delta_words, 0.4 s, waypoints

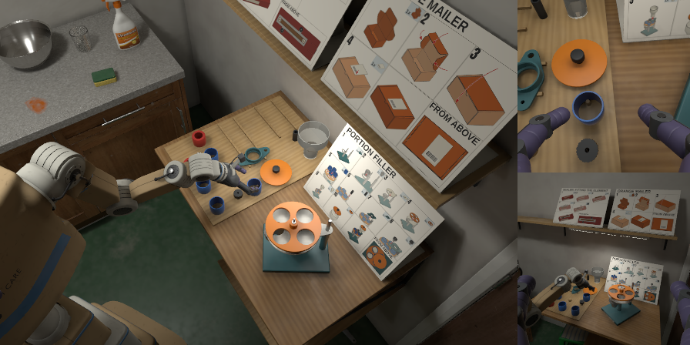R -380 685 180, 61 7 79, 79 -1 -61, 126, tips 0 -74 146, 0 74 147. L -32 1154 773, 56 76 33, 50 0 -87, 65, tips 0 41 146, 0 -41 147. Base. Camera 1289, 0 82 57, 100 0 0

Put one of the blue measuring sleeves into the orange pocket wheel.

R away 1 tipaway 0 L right 12 down 39 away 39 ccw 2 tipleft 1 open 1t500500500i500500500
